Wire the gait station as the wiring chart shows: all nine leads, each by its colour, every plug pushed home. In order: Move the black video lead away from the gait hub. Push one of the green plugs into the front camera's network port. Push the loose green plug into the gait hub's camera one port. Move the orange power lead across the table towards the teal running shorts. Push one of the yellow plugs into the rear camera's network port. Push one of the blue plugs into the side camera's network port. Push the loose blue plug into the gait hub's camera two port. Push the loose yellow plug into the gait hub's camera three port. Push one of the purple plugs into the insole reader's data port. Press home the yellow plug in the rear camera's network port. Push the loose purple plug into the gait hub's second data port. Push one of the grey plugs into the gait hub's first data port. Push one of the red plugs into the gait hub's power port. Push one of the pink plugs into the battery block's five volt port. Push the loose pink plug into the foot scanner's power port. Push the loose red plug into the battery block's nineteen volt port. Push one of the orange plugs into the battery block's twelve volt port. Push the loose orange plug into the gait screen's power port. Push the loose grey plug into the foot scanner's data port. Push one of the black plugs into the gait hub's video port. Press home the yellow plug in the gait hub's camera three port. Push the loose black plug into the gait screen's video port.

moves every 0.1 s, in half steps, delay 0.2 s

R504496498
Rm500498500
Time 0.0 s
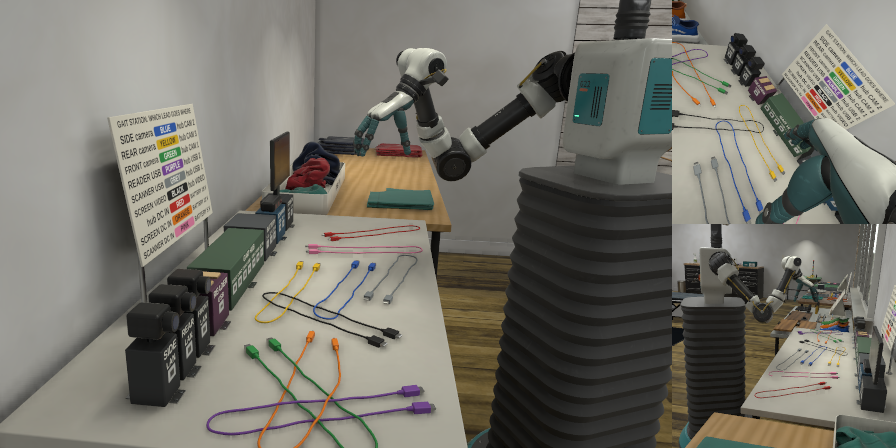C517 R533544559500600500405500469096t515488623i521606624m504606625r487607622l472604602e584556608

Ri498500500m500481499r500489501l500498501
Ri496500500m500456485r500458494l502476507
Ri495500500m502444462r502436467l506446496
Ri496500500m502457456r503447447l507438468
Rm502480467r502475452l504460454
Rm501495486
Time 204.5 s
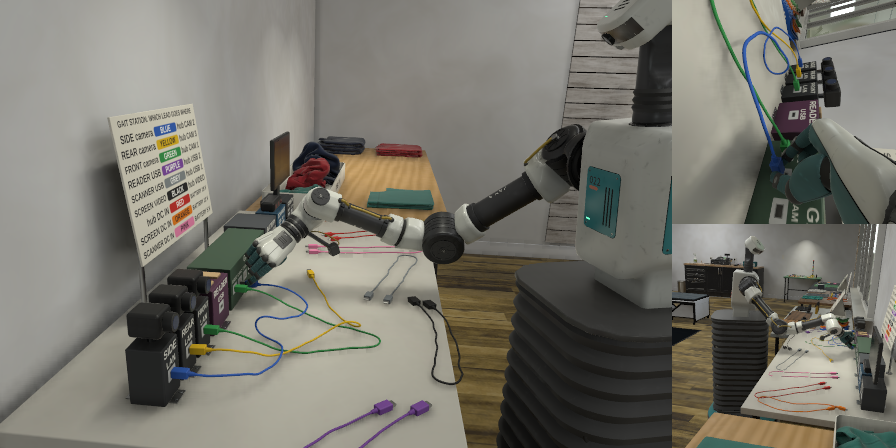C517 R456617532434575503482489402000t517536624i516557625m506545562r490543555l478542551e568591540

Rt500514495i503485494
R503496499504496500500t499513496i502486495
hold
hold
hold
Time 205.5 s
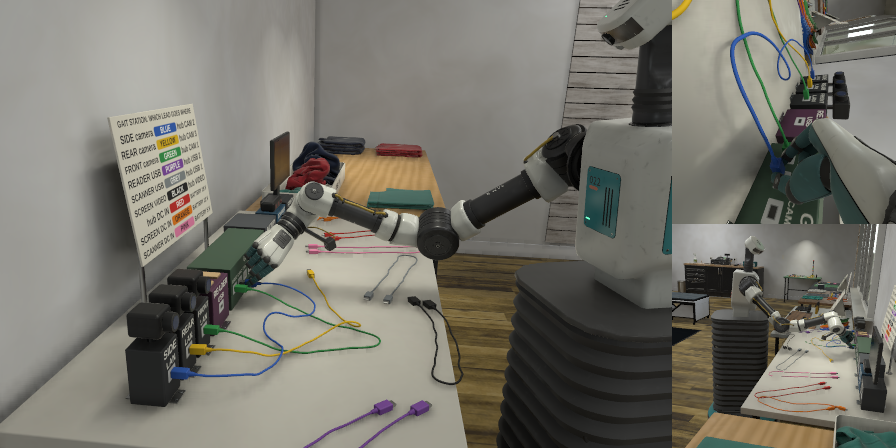C517 R456617532433575503493498400000t516536624i516557626m506545562r490543555l478542551e565588539

hold
R502496497
hold
hold
hold
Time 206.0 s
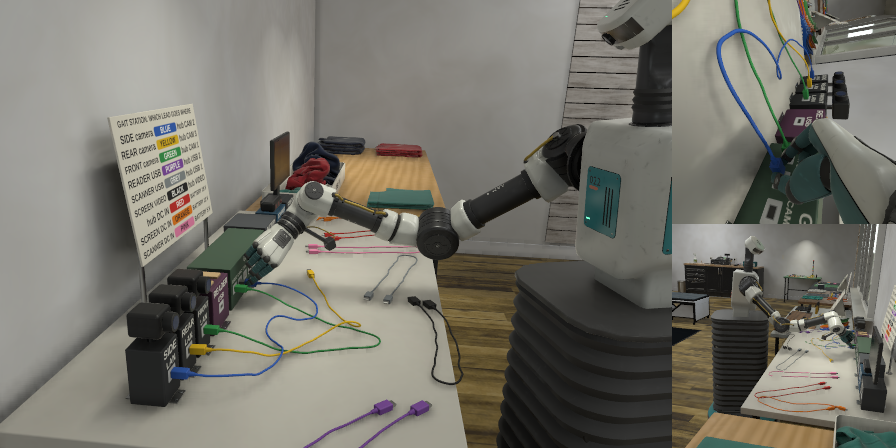C517 R456617532433575503493498400000t516535624i516557626m506545562r490543555l478542551e565588539

hold
hold
hold
hold
hold
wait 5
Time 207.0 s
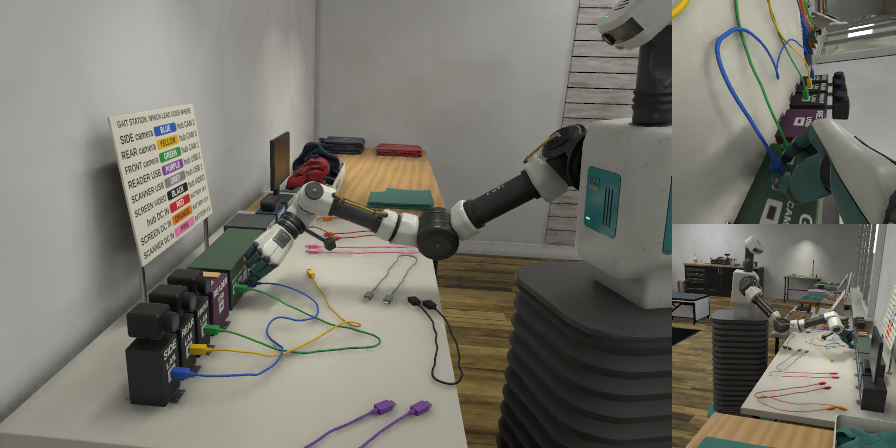C517 R456617532433575503493498400000t516535624i516557626m506545562r490543555l478542551e565588539

Rt501514495i503484494
Rt501513496i502486495
hold
hold
R499498502
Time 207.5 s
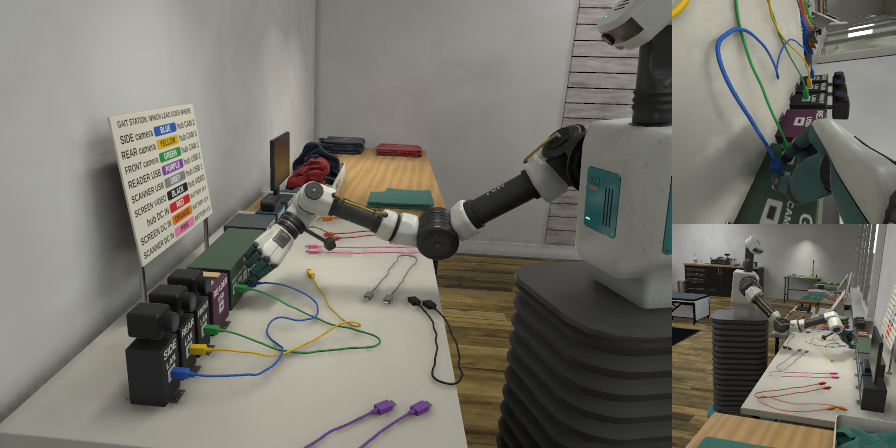C517 R456617532433575503493498400000t515535624i516557626m506545562r490543555l478542551e565588539

R496500502
R492500502t501515495i503485494
R487498502t501518493i504482492
Rt501521492i504479491
Rt501524490i503476489
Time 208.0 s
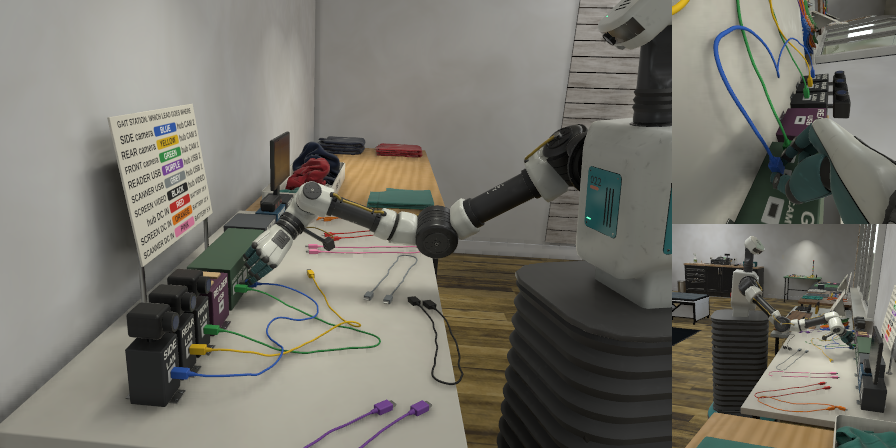C517 R456617532434575503494498400001t517535624i517556625m506545562r490543555l478542551e564587539

Rt501527488i501473486
Rt502529487i505471485
hold
R505494499
R527490497
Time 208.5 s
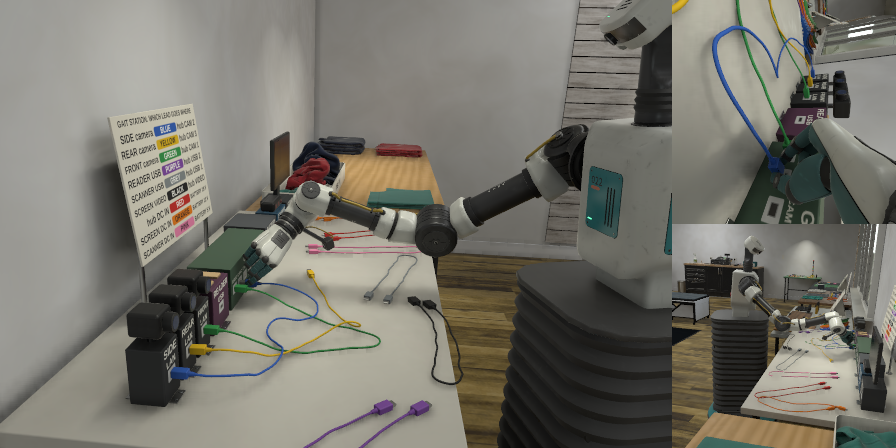C517 R455617532434575502494498400001t516535624i517557625m506545562r490543555l478542551e563586538

R553484496
R578474496t503522491i504478490
R593478498502500501500t503524490i505476489
R601496500503502499500t504528488i505473487
R590522500503504499500t504531486i505470485
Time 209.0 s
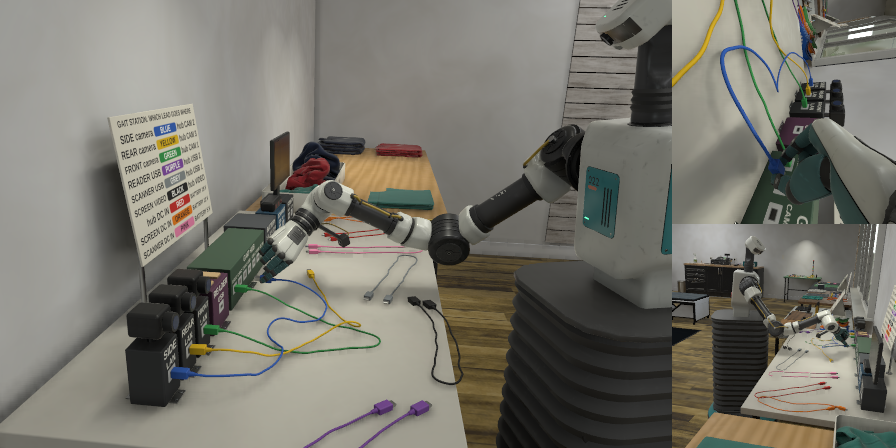C517 R470613532433574504493499400002t515534624i517557626m506545562r490543555l478542551e578595548

R562544501500506500500
R533552498500506500500
R513546498t503523491i504477490
R505530499t502515495i502485494
R503510499
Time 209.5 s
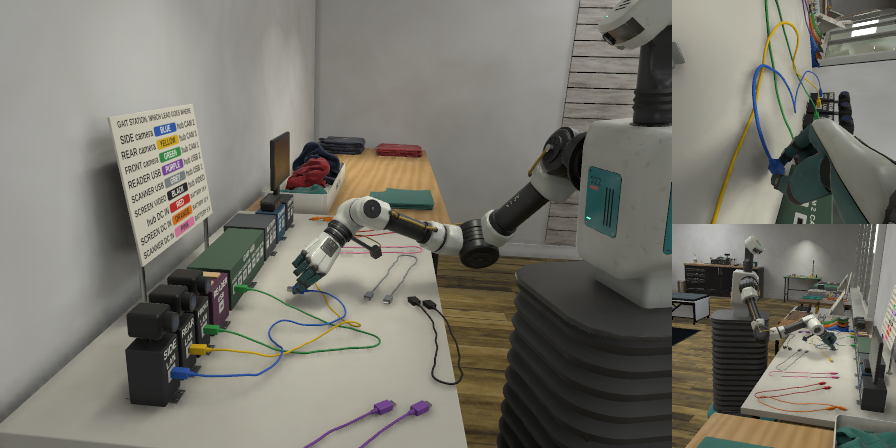C517 R484622533433574507489500401002t515534624i516558626m506545562r490543555l478542551e593600556

hold
hold
Rt502514495i502486495
R501498498t501507498i501493498
Rt500499500i500501500
Rt500498500i500503500
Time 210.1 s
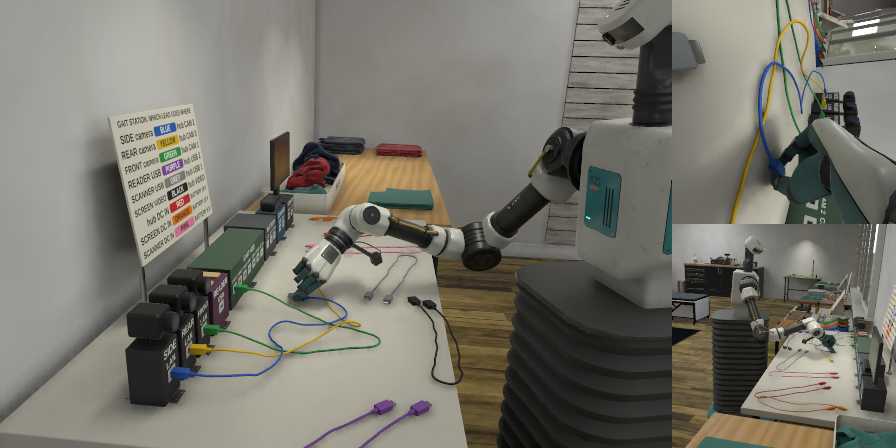C517 R484626533433574507489500401003t515534624i516558626m506545562r490543555l478542551e594601555

R503494499t500496500i500504500
R503492499t500494500i499507500m500499503r500498502l500499502
R503490499m500499504r500499503l500499503
R501482498t500498500i499503500m500499508r500498507l501498506
R502472497m500500505r500500505l500500504
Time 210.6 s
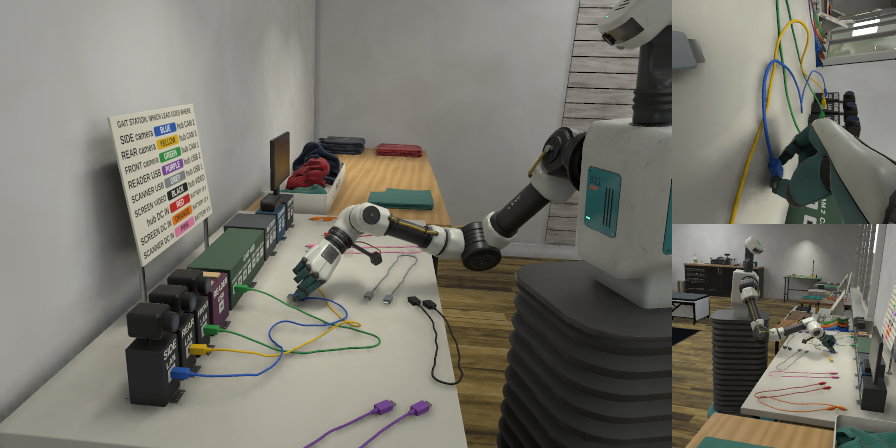C517 R484625533433574507489500401009t515529624i516563626m506545563r490543556l478541551e594601555

R507468492t500501500r500499503l500500502
R510470490m500500502r500500502l500500502
R509480492m500500502r500500502
Rr500500502
Rm500500502r500500502l500500502
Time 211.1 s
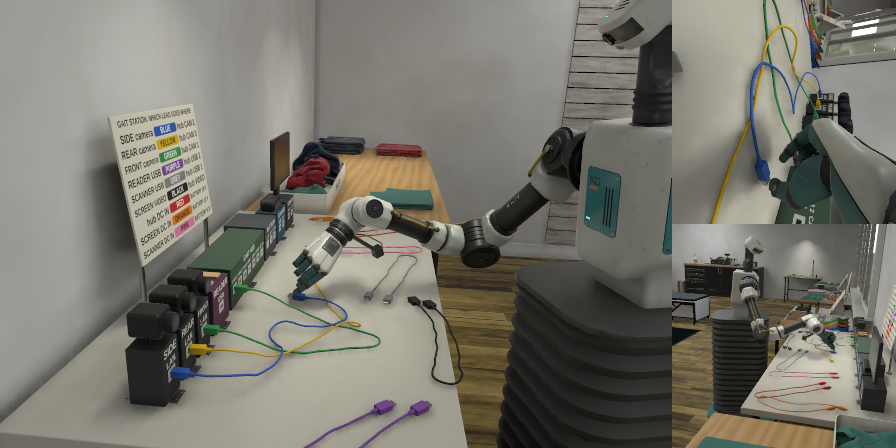C517 R485619532433574507489500401013t515527624i515566626m507544570r490541563l478540557e594600557

Rm500500502
R501492498m500500502l501500501
R497478501500506500500m500500502r500499501
R493466501502512501500l501499501
R494488499502512501500
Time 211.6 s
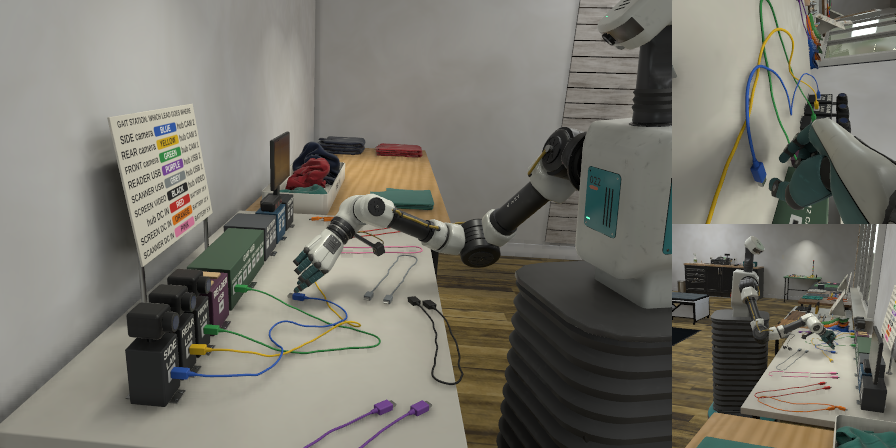C517 R485618532434574508487500401012t515527624i515566626m507544573r490541565l479540559e594599557

R497518498500510500500
R501522498
R503508499500504500500
R503498499
hold
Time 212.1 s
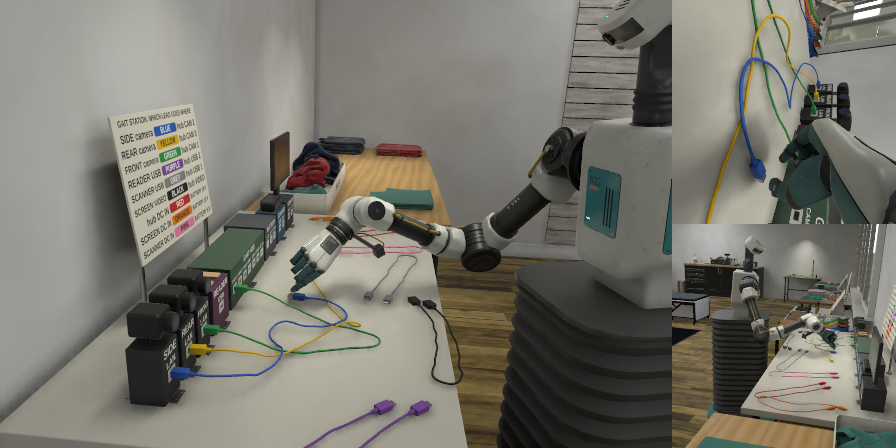C517 R483619532434574513480500402012t515527624i515566626m507543574r490540566l479539560e594601554

hold
R506504497500506500500
R510512499500510500500
R513520498500512500500
R510520499502510501500
R508520498502506501500
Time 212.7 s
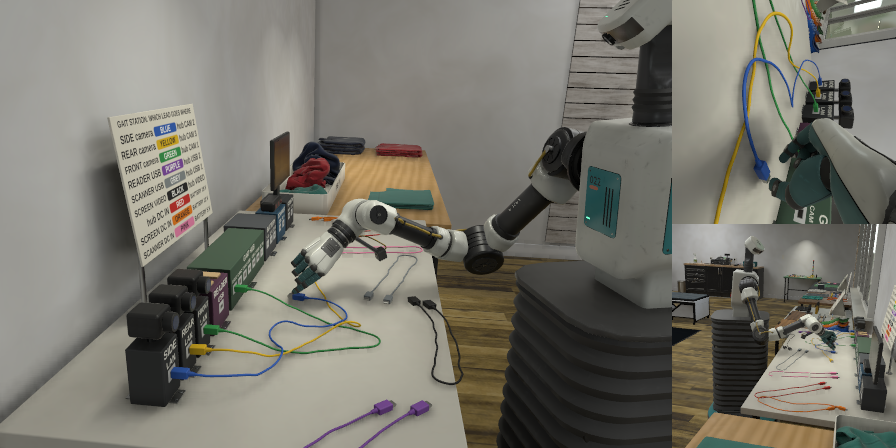C517 R484621532435575516476500403012t515527624i515566626m507543574r490540566l479539560e596603553

R504516498
hold
hold
hold
R501498498t500505500i501493500
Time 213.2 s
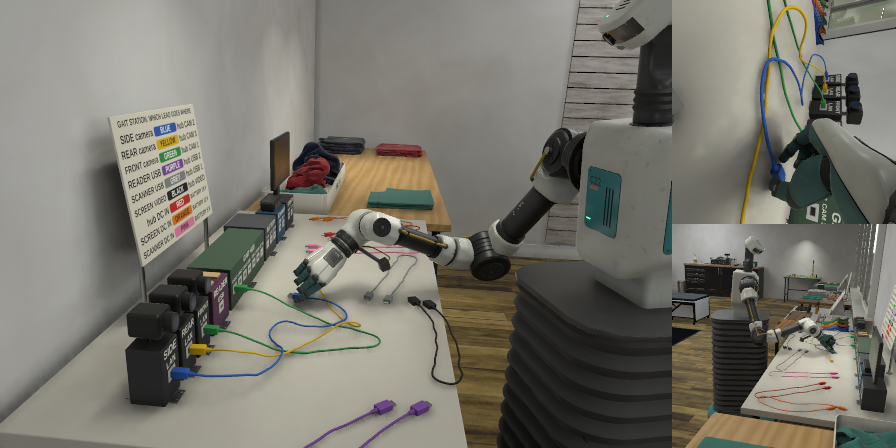C517 R486626533436574520471500404012t515527624i515566626m507543574r490540566l479539560e599606551

hold
Rt500505500i501492500
Rt500505500i501492499
Rt500505500i501492499
Rt500506498i501491497
Rt502517493i504480492m500500497r500500498l500500498
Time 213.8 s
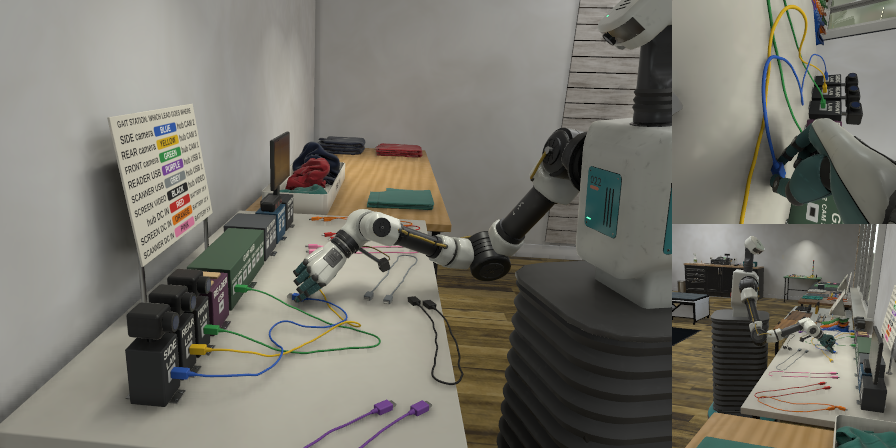C517 R485626532436574519471500404004t515532625i515559627m507543574r490540566l479539560e598606551

Rt503528487i506471485r500500497l501500497
R503488499t504531486i506469484m500500497
R503466499500498500500m500500497r500500497l501501497
R494440499500494500500t504527489i505473487m500500497r500500497
R479424497500486500500t503519493i503480492m500500497l500500498
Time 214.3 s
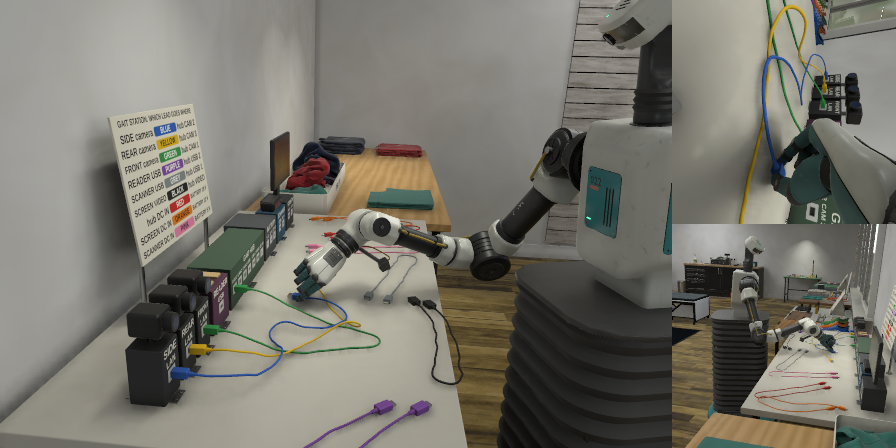C517 R486625532436574519471500404002t514534624i516557626m507544571r490540563l479539557e598605552

R454438492501482498500t503514496i502485495m500500497r500500497l500500498
R425468490500482500500m500500497l500500498
R417498487498484499500m500500497r500501497l500501498
R428516493499488502500t502517494i503483493m500500497l500501498
R445518499499492502500t503520493i504481492m500500497r500501498l500501498
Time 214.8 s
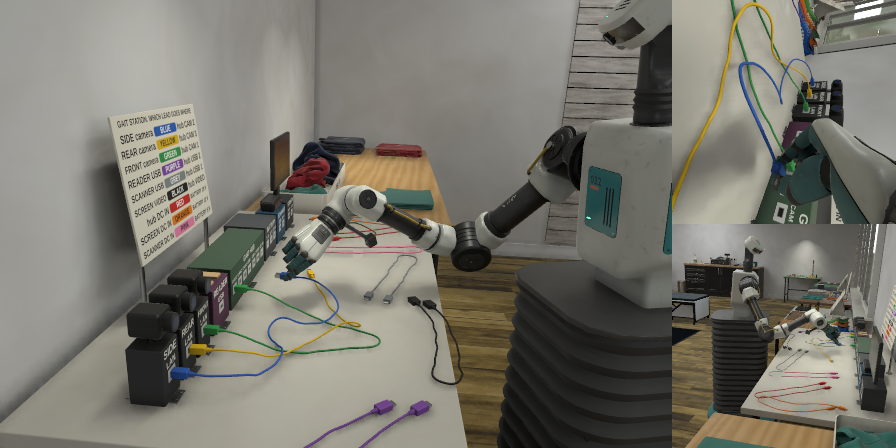C517 R476613531434574512483501402003t515533624i516557626m507544567r490540559l479540554e585599549

R460510502t503523491i504478490m500501498r500501498
R475500504t504526490i504475489l500501499
R490498501t504524491i501477489m500501499r499501499l500501499
Rt504515495i500485494r499501499
Ri502486494r500502499
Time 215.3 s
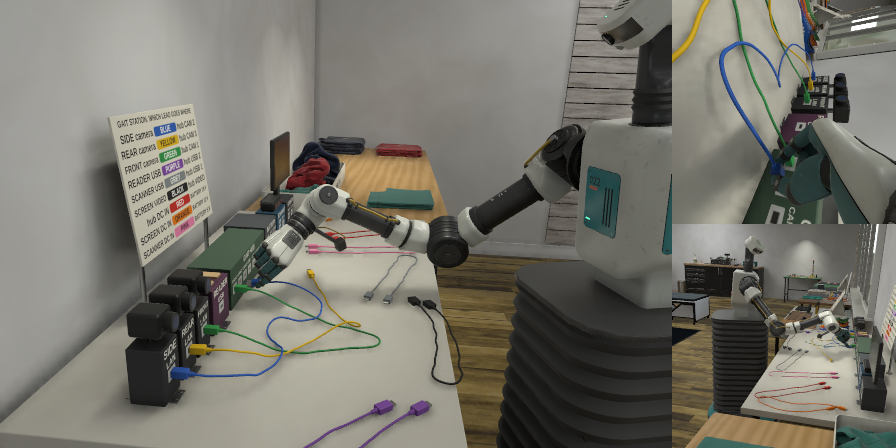C517 R461616531434575507489499401002t514533624i517557626m507545563r490541556l478541551e570593540

Rt504515495i502486495
R501498498r500501500
R496498500496502500500
R492498502493502501500
R489496503
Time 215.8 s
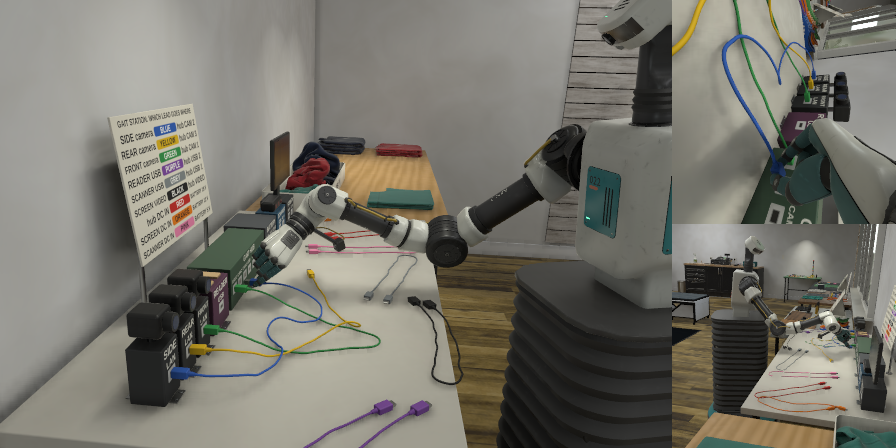C517 R461617531434574507489500401003t516533624i516558626m507545563r490543556l478542551e570593540

R491496500
hold
hold
hold
Rt501514495
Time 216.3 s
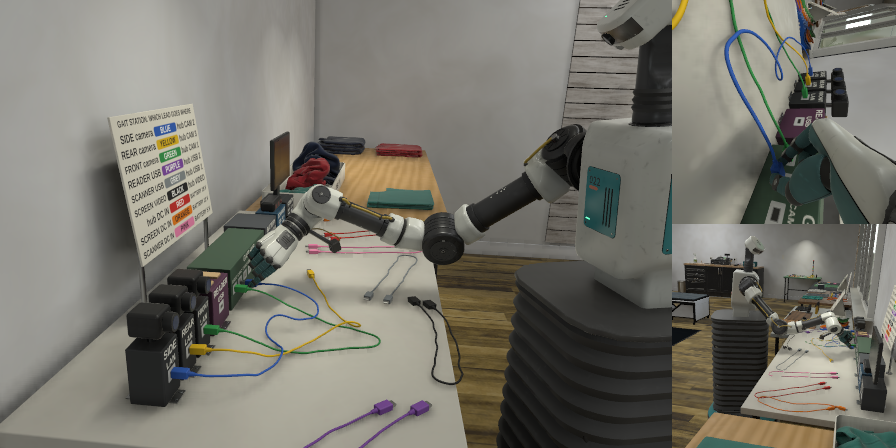C517 R458617531434575505488496401003t517533624i516558626m507545563r490543556l478542551e568591540

hold
hold
R503494499502492501500
R502494501506482501500
R502494501506482501500
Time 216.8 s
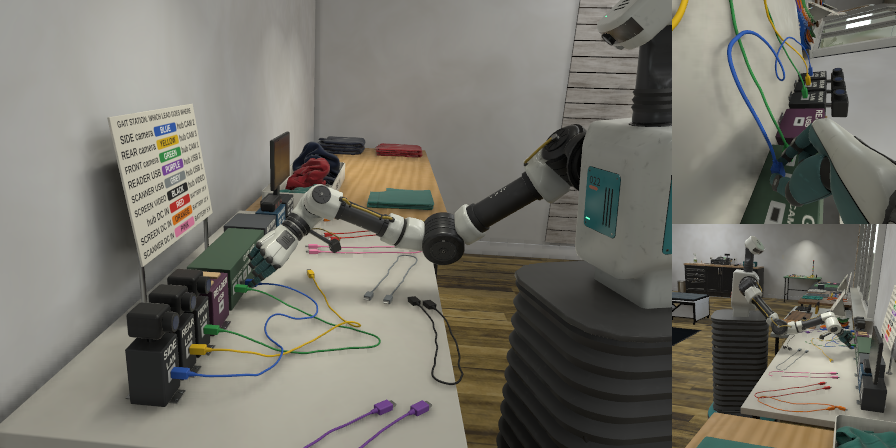C517 R458617531434575505489496401003t516533624i516558626m507545563r490543556l478542551e568591540

R501496498
hold
hold
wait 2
R501496498
R497496498t500514496i503484494
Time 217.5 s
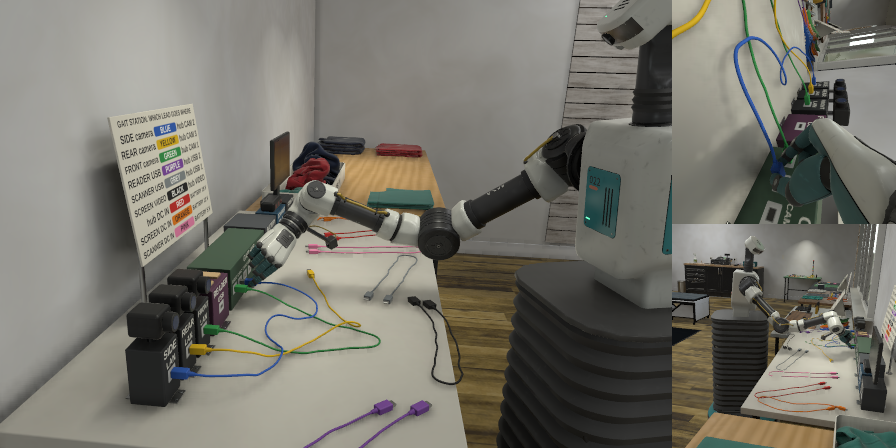C517 R458616532433574501498499400003t516533624i516558626m507545563r490543556l478542551e566588540

R491496500
hold
Rt500518494i503482493
Rt500521493i503479491
Rt500524491i504476489
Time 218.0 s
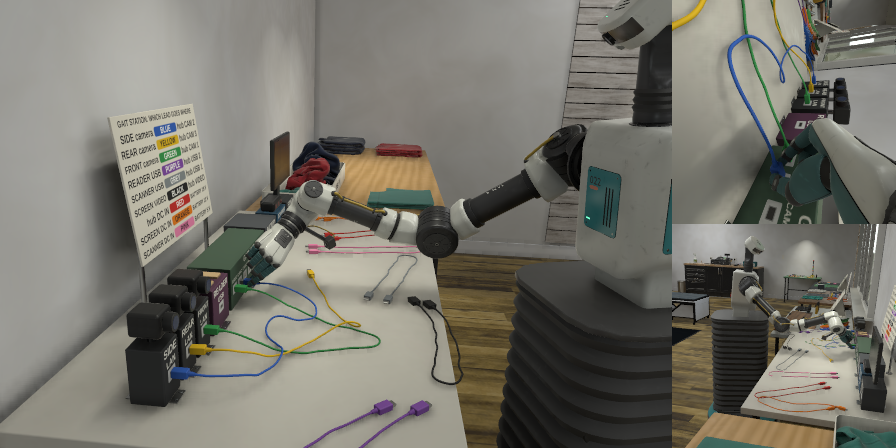C517 R457617532433574501498499400003t517533624i516557626m507545563r490543556l478542551e564587539

Rt501526489i503473487
Rt500531486i499470484
R500494500502498501500t502537482i505464479
R498494503502496501500t503537481i508463478
R494494503500494500500
